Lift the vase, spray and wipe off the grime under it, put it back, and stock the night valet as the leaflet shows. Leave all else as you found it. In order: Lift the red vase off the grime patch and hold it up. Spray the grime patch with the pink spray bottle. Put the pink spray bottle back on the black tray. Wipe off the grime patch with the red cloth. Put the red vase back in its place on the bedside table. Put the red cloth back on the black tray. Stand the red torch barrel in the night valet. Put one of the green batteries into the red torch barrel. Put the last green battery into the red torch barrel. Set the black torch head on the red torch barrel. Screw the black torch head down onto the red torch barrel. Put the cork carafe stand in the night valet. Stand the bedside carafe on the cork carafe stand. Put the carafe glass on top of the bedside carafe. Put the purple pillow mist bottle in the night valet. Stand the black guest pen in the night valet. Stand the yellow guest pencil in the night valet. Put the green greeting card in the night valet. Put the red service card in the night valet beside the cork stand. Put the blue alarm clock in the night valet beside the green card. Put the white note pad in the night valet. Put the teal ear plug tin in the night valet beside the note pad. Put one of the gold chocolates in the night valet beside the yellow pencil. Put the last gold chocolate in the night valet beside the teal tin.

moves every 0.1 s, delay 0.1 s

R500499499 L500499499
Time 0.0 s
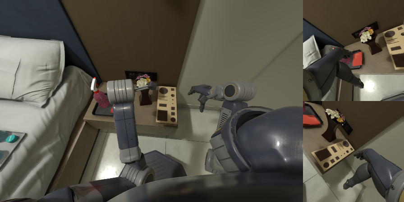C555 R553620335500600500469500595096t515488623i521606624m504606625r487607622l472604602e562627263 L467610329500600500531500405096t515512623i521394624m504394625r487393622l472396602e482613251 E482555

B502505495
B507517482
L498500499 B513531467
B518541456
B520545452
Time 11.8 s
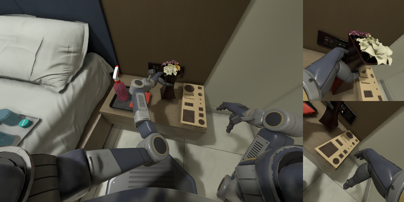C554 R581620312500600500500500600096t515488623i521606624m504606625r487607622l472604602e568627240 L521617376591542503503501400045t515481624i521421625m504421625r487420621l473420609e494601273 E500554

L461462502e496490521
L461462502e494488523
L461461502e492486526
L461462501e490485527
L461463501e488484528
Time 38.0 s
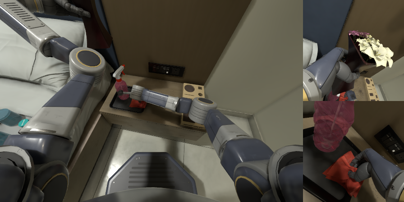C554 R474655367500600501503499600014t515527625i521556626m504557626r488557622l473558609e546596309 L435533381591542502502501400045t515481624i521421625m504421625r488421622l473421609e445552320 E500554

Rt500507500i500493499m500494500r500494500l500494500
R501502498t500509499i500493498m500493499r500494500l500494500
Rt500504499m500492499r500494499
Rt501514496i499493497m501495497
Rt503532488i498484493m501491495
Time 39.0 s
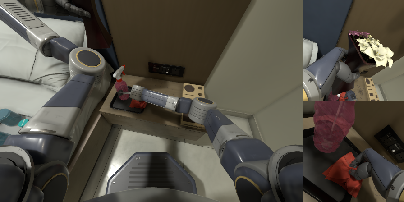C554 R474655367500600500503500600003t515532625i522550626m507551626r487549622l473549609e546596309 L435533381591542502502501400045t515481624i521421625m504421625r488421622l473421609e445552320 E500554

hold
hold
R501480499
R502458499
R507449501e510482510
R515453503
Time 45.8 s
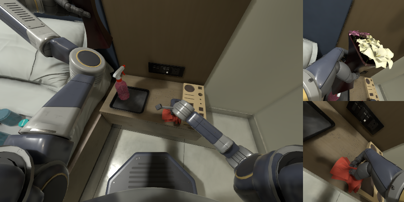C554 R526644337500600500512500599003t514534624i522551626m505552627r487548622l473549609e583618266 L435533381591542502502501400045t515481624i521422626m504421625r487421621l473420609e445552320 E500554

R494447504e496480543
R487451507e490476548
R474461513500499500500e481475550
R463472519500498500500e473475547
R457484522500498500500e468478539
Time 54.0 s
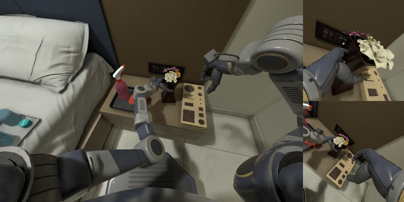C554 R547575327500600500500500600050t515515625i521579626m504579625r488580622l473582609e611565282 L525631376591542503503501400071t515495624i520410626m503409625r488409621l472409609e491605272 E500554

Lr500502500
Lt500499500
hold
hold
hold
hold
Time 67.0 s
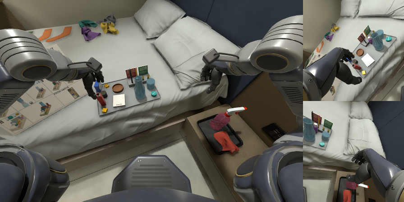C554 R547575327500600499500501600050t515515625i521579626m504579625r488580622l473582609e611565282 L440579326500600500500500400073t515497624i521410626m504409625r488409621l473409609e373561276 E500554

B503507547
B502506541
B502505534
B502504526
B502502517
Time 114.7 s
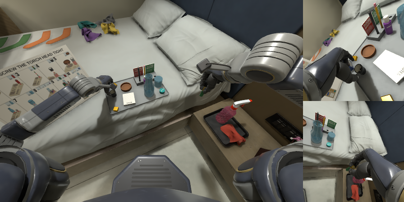C554 R547581326501600500506500600005t515535624i524554625m506557625r490543556l478542551e616553274 L433623362501598517494517402032t515486624i515421625m506457574r490460566l478461560e376584270 E500554

R499499499
L499500500
hold
R500499500
L500499499
hold
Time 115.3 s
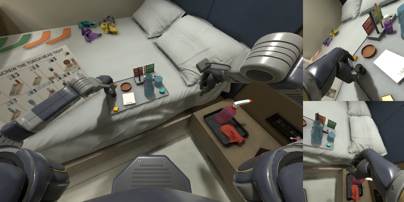C554 R547580326501600500506500600005t515535624i524554625m507557625r490543556l478542551e616553274 L433623362501598517494517402032t515486624i515421625m506457574r490460566l478461560e376584270 E500554

L500503499
L501510499
L501514499
L500514499
L500511499
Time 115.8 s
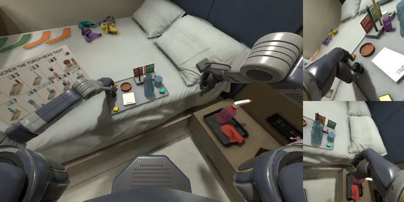C554 R547580326501600500506500600005t515535624i524554625m507557625r490543556l478542551e616553274 L433627362501598517494517402032t515486624i515421625m506457574r490460566l478461560e377587269 E500554

L500506499
L500502499
hold
L500500500
Lt500495500i500504500
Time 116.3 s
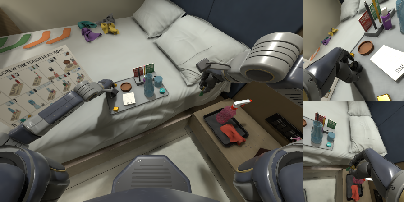C554 R547580326501600500506500600005t515535624i524554625m507557625r490543556l478542551e616553274 L433630362501598518494518402032t515486624i515421625m506457574r490460566l478461560e378589269 E500554

Li500505500
Lt500495500
L500499499t500496500i500505500
Lt500496500i500505500
hold
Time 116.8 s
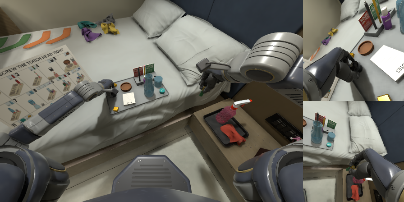C554 R547580326501600500506500600005t515535624i524554625m507557625r490543556l478542551e616553274 L433630362501598517494518402023t515480624i515427625m506457574r490460566l478461560e378589269 E500554

Lt500496500i500505500
Lt500501500i499500500
Lt500494499i500506499m500500499r500500499l501500499
Lt501488497i502512497m500500497r500500497l501500497
Lt501483496i502517496
Lm500500497r500500497l501500497
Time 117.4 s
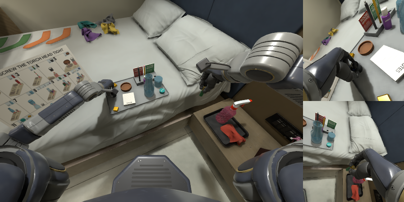C554 R547580326501600500506500600005t515535624i524554625m507557625r490543556l478542551e616553274 L433630362501598517494518402019t515477624i515430625m506457573r490460565l479461559e378589269 E500554

Lt501484496i501517495m500500497r500500497l501500497
Lm500500497
Lm500500497r500500497l500500498
L500498499i503516496m500500497r500500497l500500498
Rt501509497i499498499m499494497 L500489499
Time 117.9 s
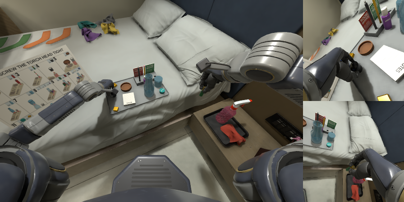C554 R547580326501600500506500600005t515535624i524554625m507557625r490543556l478542551e616553274 L433630362501598517494518402018t515477624i515431625m506457568r491460561l479461555e378589269 E500554

L500477497m500500497r499499497l500499498
L503467487500501500500e491482500
L505460476e489479496
L505458469500501500500m500499498r500499499l500499499e490481492
L506460467500502500500e491481491
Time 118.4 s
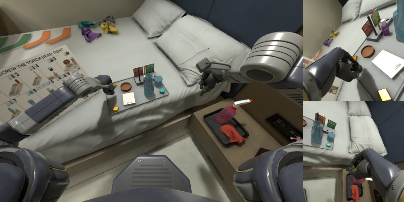C554 R547580326501600500506500600005t516535624i524555625m506557624r490543556l478542551e616553274 L434616357501598518494518402018t515477624i516431625m506456565r490459557l479460552e374582268 E500554

L506461466499502500500e490478491
L507460466m500499499r500499499l500499499e491477494
L507460466500502500500e493478493
L506460466e494476493
L506460465499501499500e495475495
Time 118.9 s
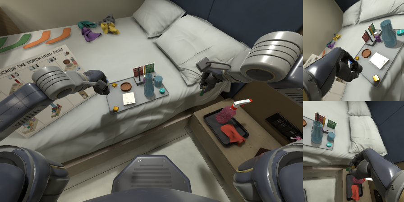C554 R547580326501600500506500600005t516535624i524555625m506557624r490543556l478542551e616553274 L438594338501598518490518402019t515477624i516431625m506455563r490458556l478458551e370570263 E500554

L506464468499502499500e497478496
L504478480
L501492493
Rt499508498i499496499
L500499500
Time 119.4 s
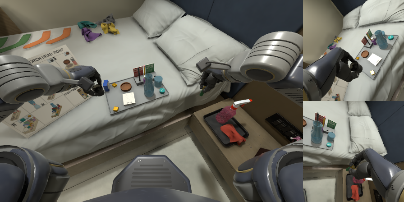C554 R547580326501600500506500600005t516535624i524555625m506557624r490543556l478542551e616553274 L440580326502598517488518402019t515477624i516431625m506455563r490458556l478458551e368562261 E500554

hold
B499496495
B498490486
R502500499500500501500 B496482476
L503499499500500501500 B494475466
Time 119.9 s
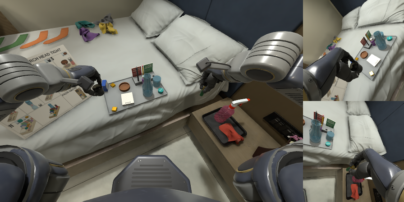C554 R547580326501600500506500600005t515535624i523554625m506557624r490543556l478542551e617553274 L440580326503598517488517402019t515477624i516431625m506455563r490458556l478458551e369562261 E500554

B493468458
B492463450
B490458443
B488453436
R501499498 B486449431
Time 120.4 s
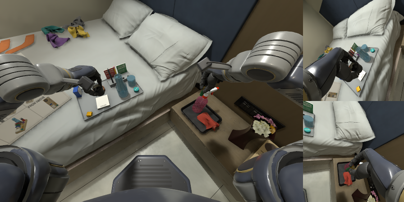C554 R547580326500600500506500600005t515535624i523554625m506557624r490543556l478542551e616554273 L440580326502599517488517402019t515477624i516431625m506455563r490458556l478458551e368561261 E500554

B485447427
B485445424
B485444422
B485443422
L500499499t503483497r500499500 B485444423
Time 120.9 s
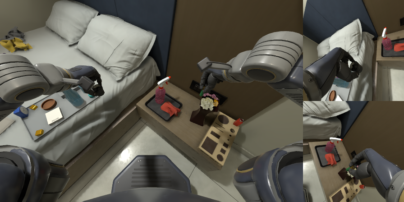C554 R547580326500600500506500600005t515535624i523554625m506557624r490543556l478542551e616553273 L440580326502599517488517402019t515477624i516431625m506455563r490458556l478458551e368561261 E500554

B485446425
B486448428
B488451433
B489456439
B490461446
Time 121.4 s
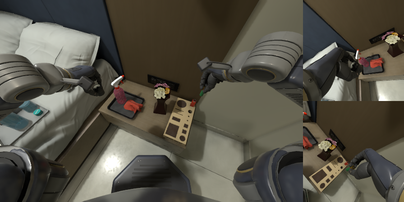C554 R547580326500600500506500600005t515535624i523554625m506557624r490543556l478542551e615554274 L440580326502599517488517402019t516476625i516431625m506455563r490457556l478458551e367561261 E500554

Lt501483496 B492466454
B494472462
B495479471
B497486480
B499493490
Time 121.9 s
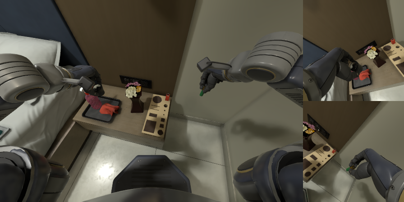C554 R547580326500600500506500600005t515535624i523554625m506557624r490543556l478542551e615554274 L440580326502599517488517402019t516476625i516431625m506455563r490457556l478458551e367561261 E500554

hold
hold
hold
hold
R499502501
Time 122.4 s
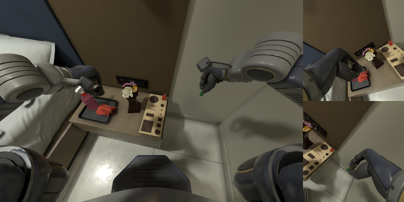C554 R547580326500600500506500600005t515535624i523554625m506557624r490543556l478542551e616554274 L440580326502599517488517402019t516476625i516431625m506455563r490457556l478458551e368561261 E500554

R492515514501502499500
R485529528502505498500
R482535534502506497500t499510497
R481535535503505497500t499511496i499496498
R481535534503505498500t499512496m500493497e477510532
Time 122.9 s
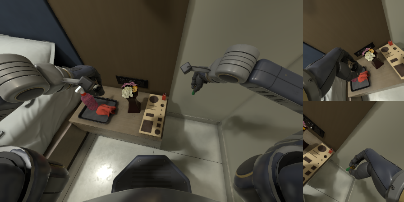C554 R542591336503600502512498599005t515535624i523554625m506557624r490543556l478542551e611555284 L440580326502599517488517402019t516476625i516431625m506455563r490457556l478458551e368561261 E500554

R482536534503506498500t500513496i499495498e476510530
R482536534503506498500e473513529
R481535534503506497500e471516528
R481535534503506497500m500492496e469517526
R482536535503506498500e467518523 Lt500483496
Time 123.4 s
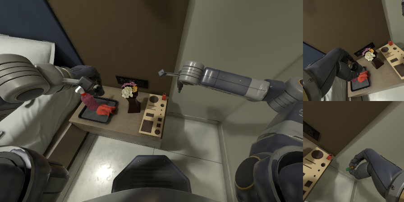C554 R531611356508600505522493597005t515536624i524554625m506557625r490543556l478542551e596562301 L440580326502599517488517402019t516476625i516431625m506455563r490457556l478458551e368561261 E500554

R482536535503505498500e467517520
R482535534503505498500e464515519
R482535534503506498500
R482536533503506498500
R486536527503504498500
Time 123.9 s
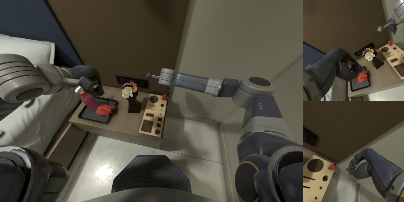C554 R522631375513599508532488594005t515536624i524554625m506557625r490543556l478542551e577571312 L440580326502599517488517402019t514476624i516431625m506455563r490457556l478458551e368561261 E500554

R490533519502503498500
R495522510e482509502
R499509503e494502501
Rt500510497i499497499m500493497
R500500499501500501500t500508497m500494497
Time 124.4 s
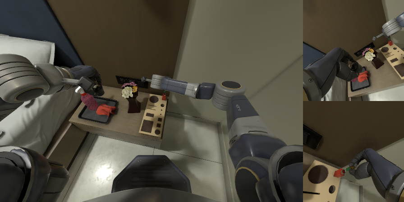C554 R517645384516598509536485592005t515536624i524554625m506557625r490543556l478542551e565578315 L440580326502599517488517402019t514476624i516431625m506455563r490457556l478458551e368561261 E500554

hold
Ri499497499
Lt503483496
hold
hold
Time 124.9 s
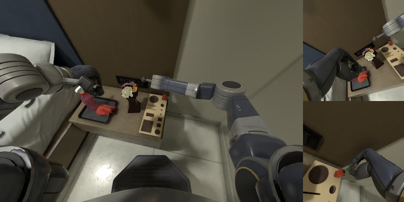C554 R517645384516598510536485592005t515535624i523554625m507557624r490543556l478542551e565578315 L440580326502599517488517402019t515476624i516431625m506455563r490457556l478458551e368561261 E500554

R501506499499500499500
R501512499498500498500
R501512499499500498500
R501508499
R500504499
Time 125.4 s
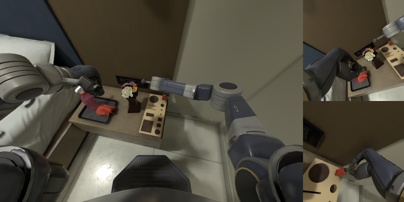C554 R517649384518598508536486592005t515535624i523554625m507557624r490543556l478542551e563580315 L440580326502599517488517402019t516476625i516431625m506455563r490457556l478458551e368561261 E500554

R500502499
R499501499
R498500499499500501500
R501499500498500504500
R505500501497500508500
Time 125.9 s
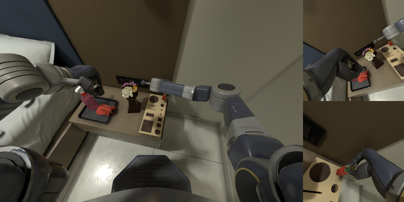C554 R516651384517598508536486592005t515535624i523554625m507557624r490543556l478542551e562581314 L440580326502599517488517402019t516476625i516431625m506455563r490457556l478458551e368561261 E500554

R508502502495500512500
R509502503494500514500e518501494
R506500502496500509500
hold
hold
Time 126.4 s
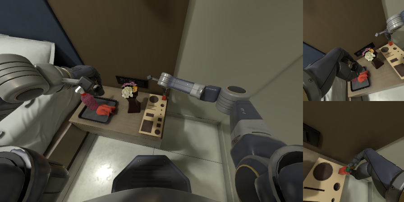C554 R519652385499600500537501593005t515535624i523554625m507557624r490543556l478542551e570582312 L440580326502599517488517402019t516476625i516431625m506455563r490457556l478458551e368561261 E500554

hold
R501506499
R501512499
R500510499
R500505499t501507498i500498499m499495498
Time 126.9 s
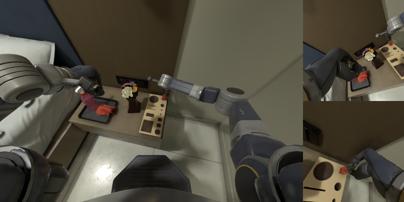C554 R519655385499600500537501593005t515535624i523554625m507557624r490543556l478542551e569583312 L440580326502599517488517402019t516476625i516431625m506455563r490457556l478458551e368561261 E500554

Rt500502500i500499500m500498500
R501500500t500499500i500501500m500501500
Rt500498500i500502500m501502500
Rt500497500i500504500m500504500 Lt501483495
R500499499t500496500i500505500m500504500
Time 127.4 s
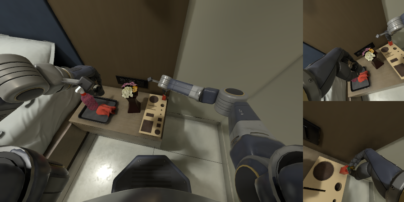C554 R519656385499600500537501593009t515533624i524555625m507559625r490543556l478542551e569584311 L440580326502599517488517402019t516476625i516431625m506455563r490457556l478458551e368561261 E500554

Rt500494500i500510500m500506500r500500503l500499501
Rt500497500i500508500r500499504l501498505
Rr500498507l500499504
Rr500499504l500499503
R500496499r500501503l500500502 L503501501
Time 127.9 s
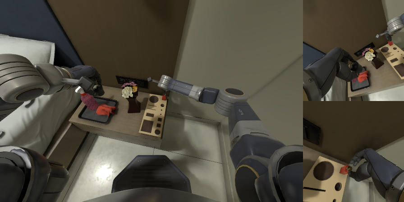C554 R519656385499600500537501593022t515528624i524565625m507565625r490541561l478540555e569584311 L440580326502599517488517402018t515476624i516431625m506455563r490457556l478458551e368561261 E500554

R502478496r500500502 L516511511
R505460491r500500502l501500502e518482500 L530521522500499500500
R510457481500498500500e527480496 L537526526
R514461472500496500500r500500502l500500502e532483491 L537526526501499501500
R516462468500496500500l500500502e534484487 L537526526502498501500
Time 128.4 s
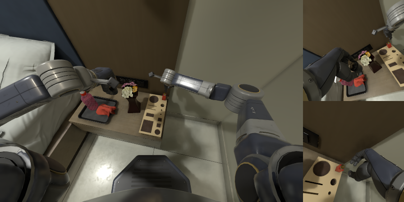C554 R522640379499600500535500594022t515528624i524566625m507566625r490541564l479540558e576578310 L453590335502599516489517402018t515476624i516431625m506455563r490457556l478458551e373560277 E500554

R516463467499496500500r500499501e531484486 L537526527
R516463467499496499500e528485485 L536526527501499500500
R516463467499496499500e526485484 L536526526501499500500
R516463467499496500500e527481482 L536527526501499500500
R516463467499496500500 L536527527501499500500
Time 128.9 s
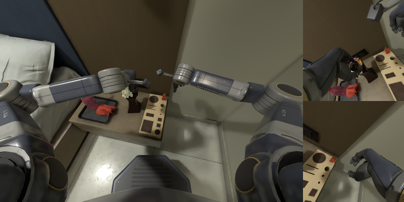C554 R530620361499600500528500596022t515528624i524566625m507566625r490540566l478540559e593569302 L473604350500598518491518402018t515476624i516431625m506455563r490457556l478458551e390565300 E500554

R516463467499496500500 L536526527501499500500
R515463467499496500500 L536526527501498500500
R515463467500496499500e520482478 L536527527e540511518
R515463467500496499500e519481477 L536527527e540510515
R515463467499496500500e517483475 L536526526501499499500e541511512
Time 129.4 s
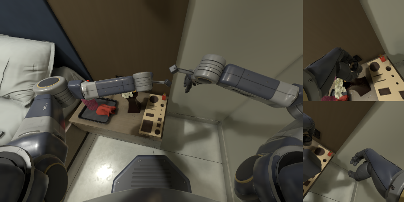C554 R539599343500600501521499598022t515528624i524566625m507566625r490540566l478540559e606559291 L493620366499598519493518402018t515476624i516431625m506455563r490457556l478458551e411572312 E500554

R515463467499496500500 L535526527e542511509
R515462467499496500500 L535526527501498500500e544511506
R514465469499497500500 L535527526e547510504
R508479481499498500500 L531529524e546510501
R502492493 L525531520501499499500
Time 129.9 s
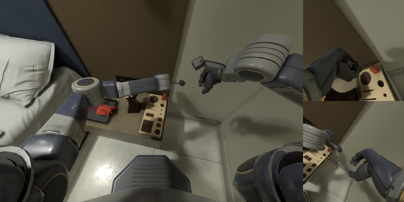C554 R547580327500600501515499599022t515528624i524566625m507566625r490540566l478540559e614551276 L512635380498598519495519402018t515476624i516431625m506455563r490457556l478458551e436577317 E500554

L514533512
L505532504
L500520501
L499508500501500500500
hold
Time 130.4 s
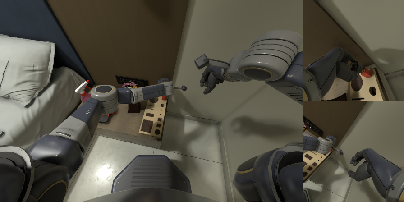C554 R547580326500600500514500599022t515528624i524566625m507566625r490540566l478540559e615551275 L518650385499598520496520402018t515476624i516431625m506455563r490457556l478458551e449584315 E500554

hold
hold
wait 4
R498499499 L498499500
hold
hold
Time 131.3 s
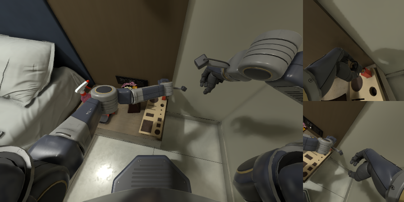C554 R547580326500600500514500599022t515528624i524566625m507566625r490540566l478540559e615550275 L518650385499598520496520402018t515476624i516431625m506455563r490457556l478458551e449584315 E500554

hold
L500503498500500499500
L501507498
L500507499501500499500
L500506499
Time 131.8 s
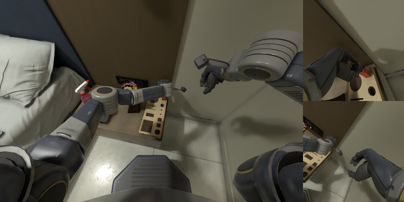C554 R547580326500600500514500599022t515528624i524566625m507566625r490540566l478540559e615550275 L518652385500598520496520402018t515476624i516431625m506455563r490457556l478458551e449585314 E500554

L499504499
L500502499
L499501500
L499501499
L499502499
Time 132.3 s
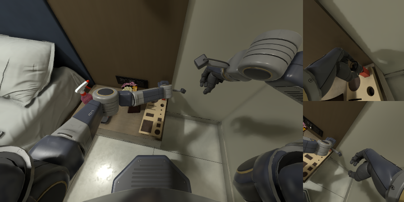C554 R547580326500600500514500599022t515528624i524566625m507566625r490540566l478540559e615550275 L518654385500598521496521402018t515476624i516431625m506455563r490457556l478458551e449586313 E500554

L499503500e504498501
hold
L500499499
L500499499
hold
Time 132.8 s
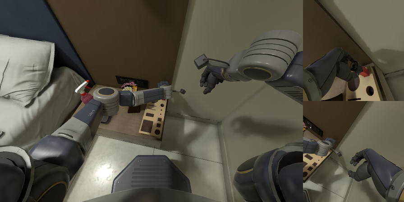C554 R547580326500600500514500599022t515528624i524566625m507566625r490540566l478540559e615550275 L518655385500598521496521402018t515476624i516431625m506455563r490457556l478458551e450586314 E500554

hold
Li502516496m500500501
Lt500498499i500501499m500500502r500500502l500500501
Lt500505500i500495500r500501502l500501502
Lm500500503r500501503
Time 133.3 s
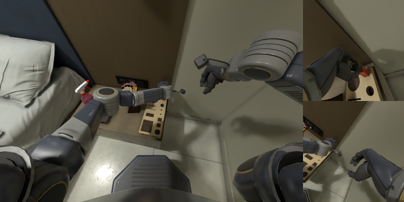C554 R547580326500600500514500599022t515528624i524566625m507566625r490540566l478540559e615550275 L518655385500598521496521402020t515477624i515430625m506455564r490457557l478458551e450586314 E500554

Lt501503500i499497500l501501502
Lt502502500i498499500m500500502r500500502
Lm500500502l501500502
Lt502496500i500504500r500500502
Lt501487498i502513498
